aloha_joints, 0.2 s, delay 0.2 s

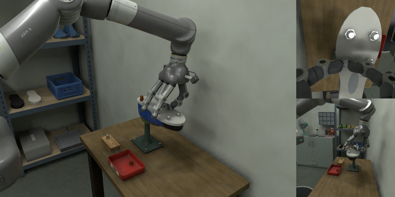R joints -22 53 -43 70 4 94 131, 691 -19 225, -16 0 -99, -99 0 16, 8, tips 0 -17 158, 30 97 175, 0 14 161, -30 101 173. Torso joints 747. Camera 128 -648 644, 54 73 -41, 81 -59 0
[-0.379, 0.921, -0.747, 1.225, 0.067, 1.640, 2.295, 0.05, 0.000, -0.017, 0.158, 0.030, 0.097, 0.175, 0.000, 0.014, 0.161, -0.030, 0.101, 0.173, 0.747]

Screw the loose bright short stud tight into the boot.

[-0.402, 0.946, -0.851, 1.260, 0.217, 1.677, 2.760, 0.00, 0.000, 0.001, 0.147, 0.030, 0.094, 0.176, 0.000, -0.014, 0.141, -0.030, 0.096, 0.176, 0.746]
